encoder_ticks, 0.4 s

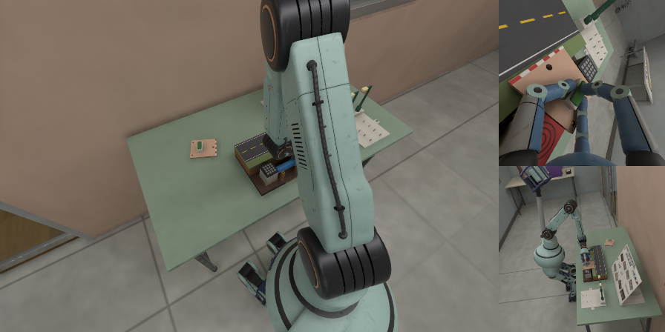R joints 29 32 136 74 -54 62, 211 -381 104, -16 -85 -50, -93 -4 38, 16, tips 0 -20 146, 7 3 140, -17 11 146. Torso joints 220. Base. Camera 27 162 704, 40 -37 -84, -68 -73 0
2383,2411,3591,2885,1433,2749,16,0,-20,146,7,3,140,-17,11,146,220,0,0,2048

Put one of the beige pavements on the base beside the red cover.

2383,2405,3592,2886,1434,2746,24,0,-25,146,12,5,141,-21,13,146,220,0,0,2048
